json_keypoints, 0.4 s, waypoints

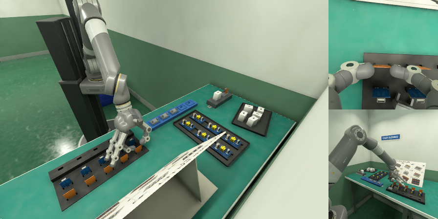R 413 -569 43, 23 -30 -93, -74 -67 3, 25, tips 0 -27 159, 30 124 157, 0 21 161, -30 124 157. Base. Camera 530 -987 564, 0 80 -61, 100 0 0
{"arm": {"points": [384.8, -533.5, 153.9, 429.3, -554.3, 42.2, 396.2, -584.1, 43.4], "thumb": [0.0, -26.7, 158.7], "index": [30.3, 124.2, 157.1], "middle": [0.0, 21.2, 160.8], "ring": [-30.3, 124.5, 157.1]}, "base": [0.0, 0.0, 0.000]}

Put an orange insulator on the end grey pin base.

{"arm": {"points": [384.8, -533.6, 178.9, 423.8, -559.2, 67.4, 401.7, -579.2, 68.2], "thumb": [0.0, -24.7, 156.7], "index": [30.3, 113.5, 165.8], "middle": [0.0, 15.0, 158.0], "ring": [-30.3, 113.1, 165.9]}, "base": [-0.3, 0.0, -0.001]}
